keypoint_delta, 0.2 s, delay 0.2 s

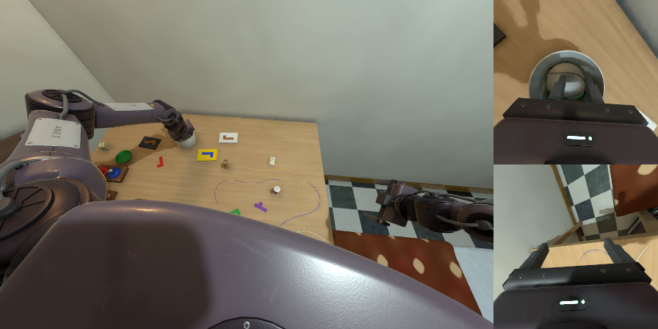R 443 558 171, 10 90 42, -35 43 -83, 110. L -323 699 565, -10 92 39, 84 -14 53, 38. Base. Camera 728, 0 87 48, 100 0 0

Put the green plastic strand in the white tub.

R500500500 L510451494497500511467498483 B500500500
